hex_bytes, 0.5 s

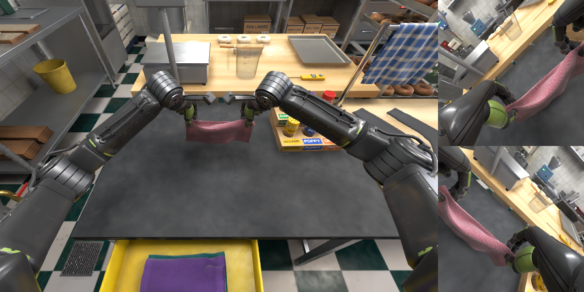R 99 445 476, 1 100 -2, -13 2 99, 4, tips 17 41 123, 25 60 125, 7 61 125, -10 43 56, -22 42 51. L -98 445 479, -1 100 -1, -14 -1 -99, 6, tips 16 -41 122, 24 -62 125, 7 -61 124, -10 -43 56, -22 -42 51. Base. Head 0 50. Camera 1410, 0 77 64, 100 0 0

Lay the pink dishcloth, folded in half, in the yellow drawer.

7F1802803800800800FFF80080080080080080080080080080080080080080080080D7FB7FF800800800FFF8008008008008008008008008008008008008008008005C18947FD800800
